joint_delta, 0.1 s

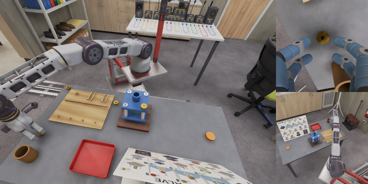R joints 66 65 33 0 82 -106, 629 -712 845, 0 0 -100, 77 64 0, 41, tips 18 -28 147, 18 29 146, -18 28 146, -18 -28 146. Torso joints 291. Base. Camera 1062 -397 1422, -60 31 -73, 43 90 4

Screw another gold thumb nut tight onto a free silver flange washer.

R498509499500492497499t500500500i500501500m500500500r500500500 B500500500
